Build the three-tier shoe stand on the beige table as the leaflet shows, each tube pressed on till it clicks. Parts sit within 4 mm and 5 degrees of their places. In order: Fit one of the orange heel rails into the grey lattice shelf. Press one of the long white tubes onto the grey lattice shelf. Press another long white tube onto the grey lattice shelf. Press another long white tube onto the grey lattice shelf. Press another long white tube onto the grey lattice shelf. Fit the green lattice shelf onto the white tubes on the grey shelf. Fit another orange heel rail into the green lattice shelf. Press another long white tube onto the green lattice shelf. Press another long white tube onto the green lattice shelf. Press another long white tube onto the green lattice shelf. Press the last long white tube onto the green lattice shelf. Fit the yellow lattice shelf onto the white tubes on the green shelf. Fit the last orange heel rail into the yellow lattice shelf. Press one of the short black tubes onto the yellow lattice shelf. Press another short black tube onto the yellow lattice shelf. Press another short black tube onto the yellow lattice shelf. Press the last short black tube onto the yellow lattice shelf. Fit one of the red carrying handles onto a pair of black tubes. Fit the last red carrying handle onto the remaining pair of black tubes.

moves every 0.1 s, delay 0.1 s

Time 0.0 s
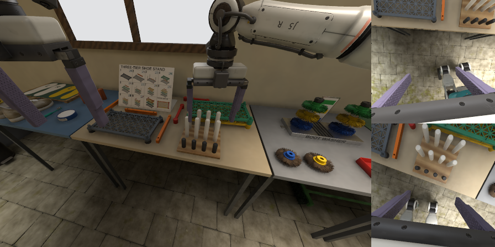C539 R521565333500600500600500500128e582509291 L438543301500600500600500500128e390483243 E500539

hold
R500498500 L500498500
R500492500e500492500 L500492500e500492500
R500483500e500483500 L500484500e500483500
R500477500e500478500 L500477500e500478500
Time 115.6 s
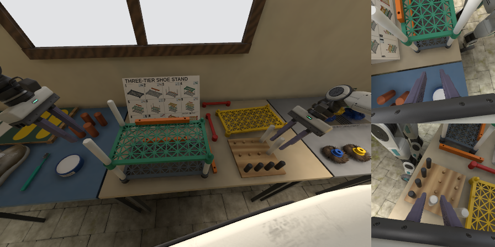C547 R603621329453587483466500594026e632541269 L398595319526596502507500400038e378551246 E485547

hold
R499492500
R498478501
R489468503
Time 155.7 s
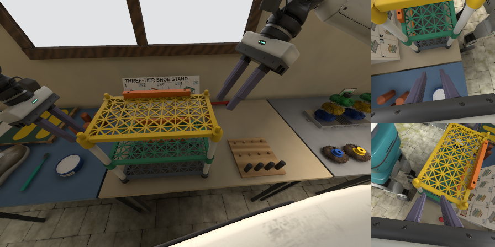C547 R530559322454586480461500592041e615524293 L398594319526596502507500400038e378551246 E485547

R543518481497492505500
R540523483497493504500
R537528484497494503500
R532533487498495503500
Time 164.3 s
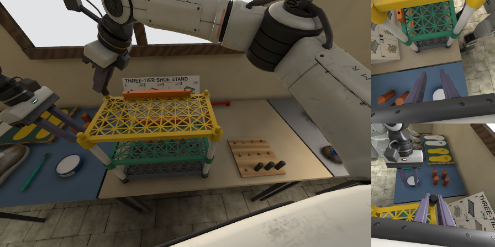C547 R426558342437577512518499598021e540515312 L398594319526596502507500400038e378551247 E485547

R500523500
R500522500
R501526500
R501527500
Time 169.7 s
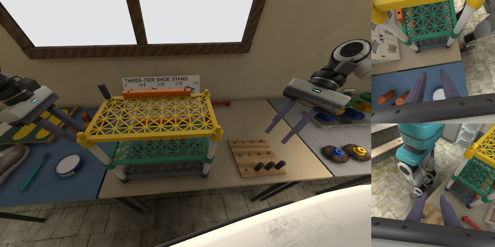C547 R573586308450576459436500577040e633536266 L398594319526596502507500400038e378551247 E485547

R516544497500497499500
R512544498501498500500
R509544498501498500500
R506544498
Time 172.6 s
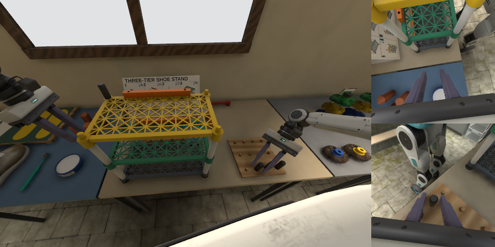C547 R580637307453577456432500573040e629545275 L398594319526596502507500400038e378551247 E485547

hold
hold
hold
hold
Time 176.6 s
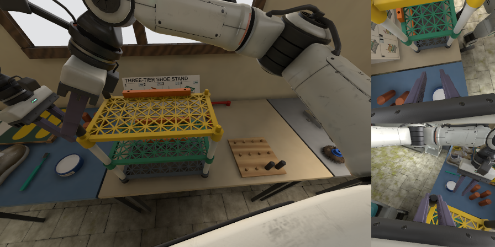C547 R432554295440577477466501594021e546518314 L398594319526597502507500400038e378551247 E485547

R499501503500501500500e499501500
Re500500500
hold
R500501500
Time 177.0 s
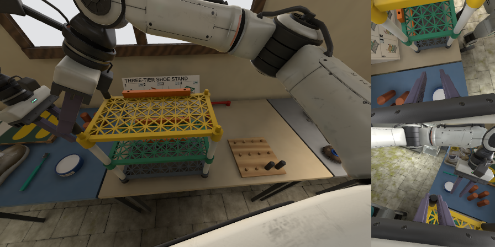C547 R430554296439577478467501594021e544518314 L398594319526596502507500400038e378551247 E485547

R500503500
R500507500
R500511500
R500515500
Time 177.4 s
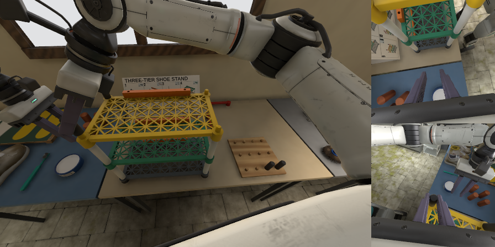C547 R430557296439577478467501594021e544520314 L398594319526596502507500400038e378551247 E485547

R500519501
R500520501
R501522501
R501525501
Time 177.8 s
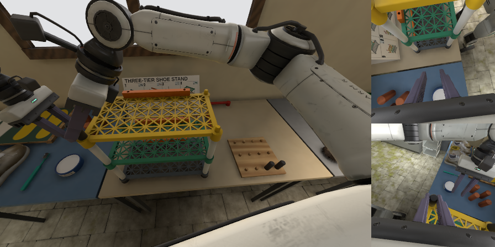C547 R429561297437575478467500594021e545523316 L397594320526597502507500400038e377551247 E485547

hold
R502516501
R501502501
R501495501
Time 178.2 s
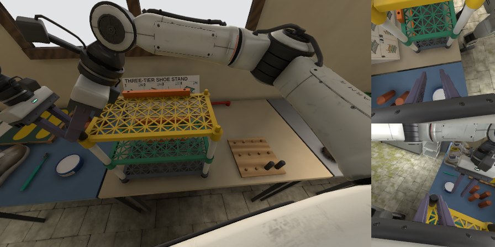C547 R430561296438575478467500594021e546523315 L397594319526597502507500400038e378551247 E485547

R501494500
hold
hold
hold
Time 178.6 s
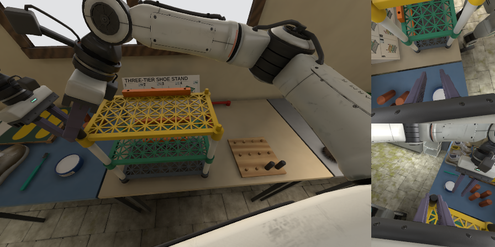C547 R430559296439576478467501594021e545522315 L398594319526596502507500400038e378551247 E485547

hold
R501503501501500499519
R501506501
hold
hold
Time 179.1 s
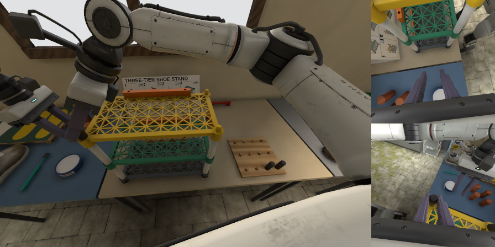C547 R430561296439576478467500594021e545523315 L398594319526596502507500400038e378551247 E485547

hold
hold
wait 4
R500501499
hold
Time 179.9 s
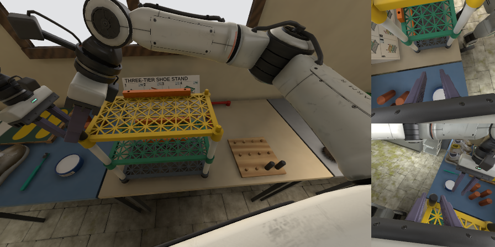C547 R430561296439576478467500594040e545523315 L398594319526596502507500400038e378551247 E485547

hold
hold
R503485500e501488498
R509470501
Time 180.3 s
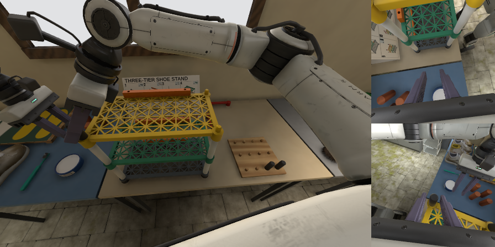C547 R430560296439577478467501594040e545523315 L398594319526596502507500400038e378551247 E485547

R524467501500498500500
R538472502500497500500
R548482504500497500500
R553492503500496500500e546503501
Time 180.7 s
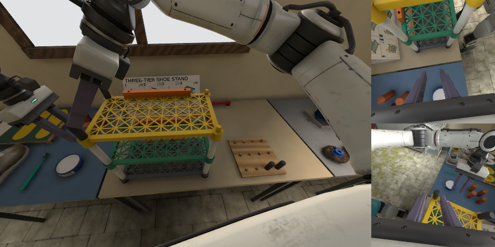C547 R443547297440576477465500593040e553517315 L398594319526596502507500400038e378551247 E485547

R555500503500495499500e549508499
R555505503500495499500e549511496
R554509503500496499500
R554510503499496499500
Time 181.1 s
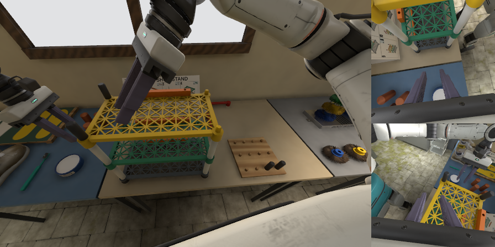C547 R470548299441577474459499591040e580522314 L398594319526596502507500400038e378551247 E485547

R555510503499495499500
R555510503500495500500
R554510503500496500500e544513478
R554510503500496499500e541508475
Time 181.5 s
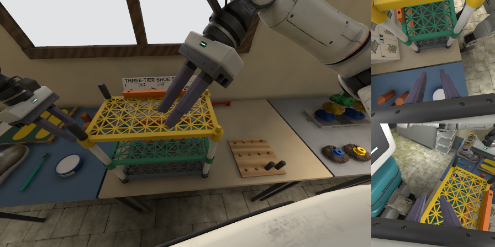C547 R494552301442576470453499588040e600529306 L398594319526596502507500400038e378551247 E485547

R554510503499495499500
R555510503499495499500
R555510503500496499500
R555510503500496499500
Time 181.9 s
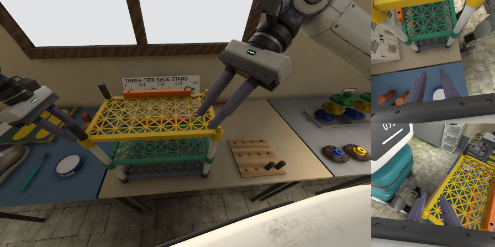C547 R515555302445576467448500586040e613533297 L398594319526596502507500400038e378551246 E485547

R554510504500496499500
R554510504500496499500
R555510504500495499500
R555510504500495499500
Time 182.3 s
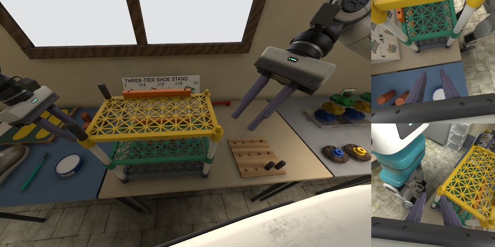C547 R542560304447577464443499582040e627536279 L398594319526596502507500400038e378551247 E485547

R554511504500496499500
R553512504500496500500
R551516503500496499500
R549522503500496499500
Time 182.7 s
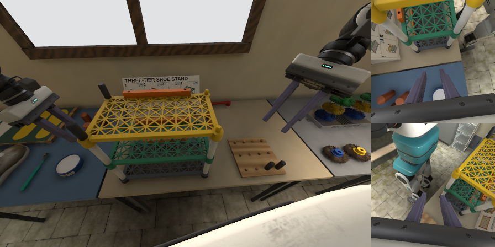C547 R562564306449576461439499579040e631536271 L398594319526596502507500400038e378551247 E485547

R544529503500497499500
R538535503500497499500
R532539503500497499500
R527541502500498499500
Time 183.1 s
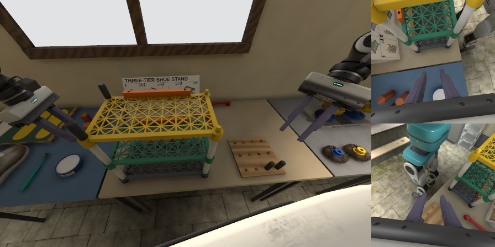C547 R582580307451576458434499575040e634535263 L398594319526596502507500400038e378551247 E485547

R522544502
R518545501500499499500
R513545501
R509546501501499499500
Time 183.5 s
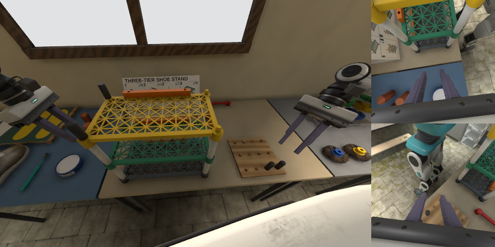C547 R590600308452576457433500574040e634536264 L398594319526596502507500400038e378551247 E485547

R507545501
R505544501
R503542501
R502537500
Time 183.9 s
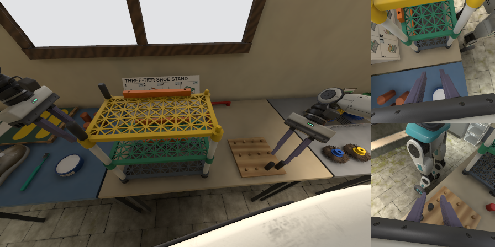C547 R593619308452576457433500574040e632540268 L398594319526596502507500400038e378551247 E485547

R501522500
hold
hold
hold
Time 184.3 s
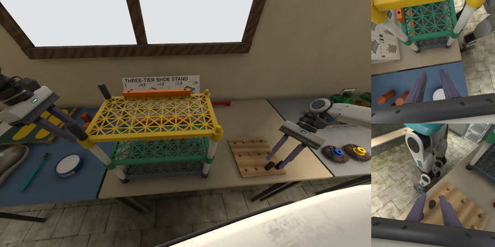C547 R593625308453577457433500574040e632542269 L398594319526596502507500400038e378551247 E485547

hold
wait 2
R499499501
hold
hold
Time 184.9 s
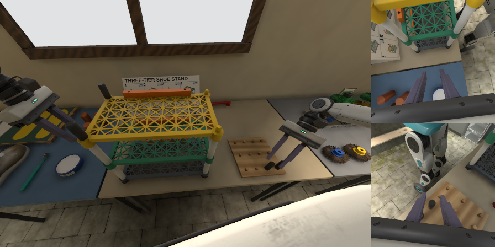C547 R593625308453577457433500574040e632541269 L398594319526596502507500400038e378551247 E485547

hold
R500513499
R500526499
R500529500499499500500
R500525500
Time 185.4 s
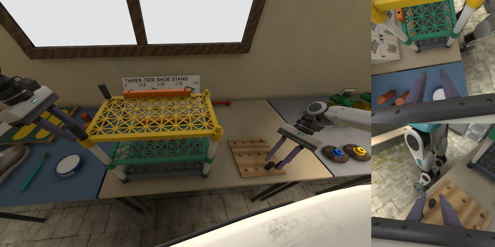C547 R593632308453577457433500574040e630545273 L398594319526596502507500400038e378551247 E485547

R500514500
R501504499
R501502500501500500500
hold
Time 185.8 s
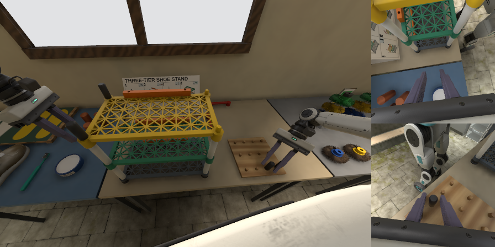C547 R593637308453576456432501573040e629547274 L398594319526596502507500400038e378551247 E485547

R501501500500500501460
hold
hold
hold
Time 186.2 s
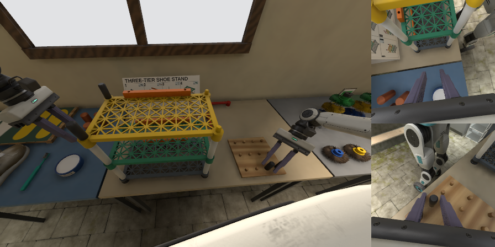C547 R593637308453576456432500574025e629547274 L398594319526596502507500400038e378551247 E485547

hold
hold
R500498501
R500485501
R499469500
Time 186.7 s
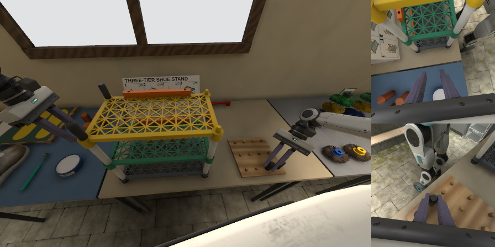C547 R593637308452576456432500573021e629547274 L398594319526596502507500400038e378551247 E485547

R497457501
R495450502500501500500
R492448504
R488449506499501501500
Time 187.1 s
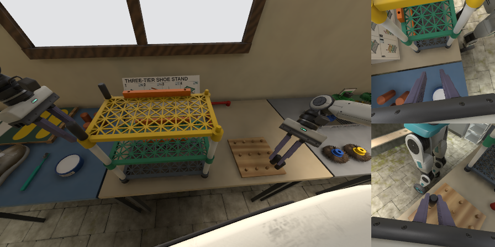C547 R591616309453577457433500574021e633539267 L398594319526596502507500400038e378551247 E485547

R483451509499501501500
R478452511499502500500
R473455513499503500500
R470459515500503501500
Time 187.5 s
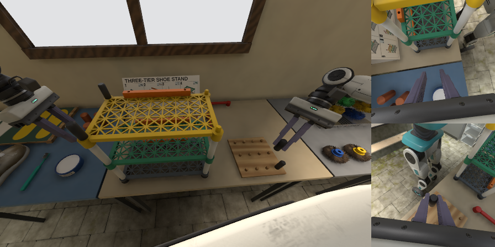C547 R583595313452577458435501576021e632538269 L398594319526597502507500400038e378551247 E485547

R466464518500503501500
R463467520500504501500
R460471521500505501500e486501528
R458475522500505501500e483500529
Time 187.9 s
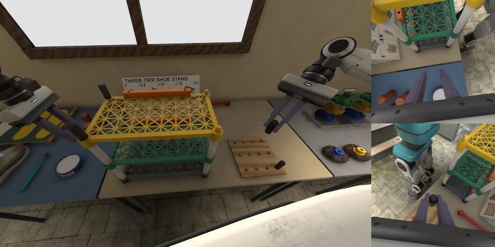C547 R568579321449577461439500579021e627540280 L398594319526597502507500400038e378551247 E485547

R457476523500505500500e480498531
R457478523500505500500e478498530
R457478523500504500500
R458478523500504501500
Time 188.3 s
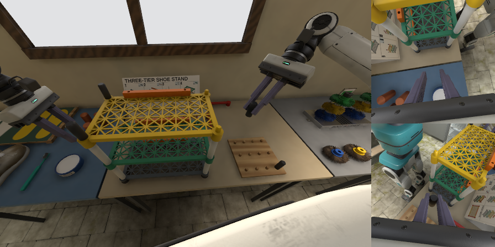C547 R551569330447577464444501583021e619539290 L398594319526597502507500400038e378551247 E485547

R458479522500505501500
R458479522501505500500
R459480522501505500500
R461483520500505501500
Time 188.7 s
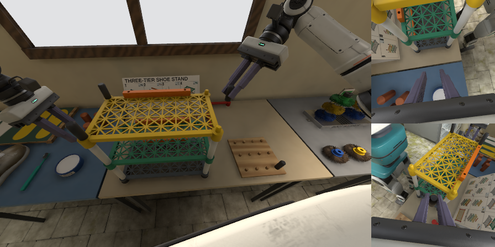C547 R532560340445577467449501586021e606537303 L398594319526597502507500400038e378551247 E485547

R468490517500504501500
R476496513501503500500
R487499507
hold
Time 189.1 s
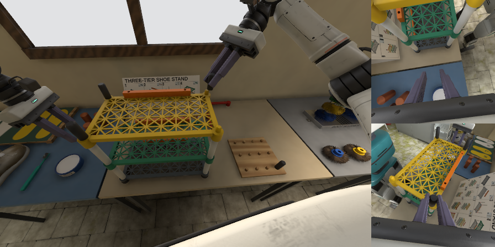C547 R517555347443577471455500589021e593534310 L398594319526597502507500400038e378551247 E485547

hold
hold
hold
hold
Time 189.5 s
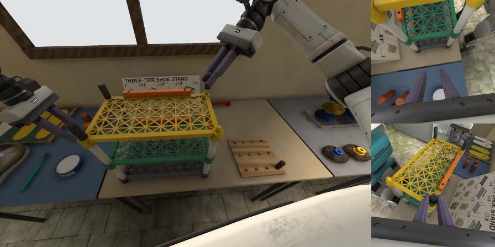C547 R517555347442577471455500589021e594534310 L398594319526596502507500400038e378551247 E485547

hold
R500501500
hold
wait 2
R501501500e502496499
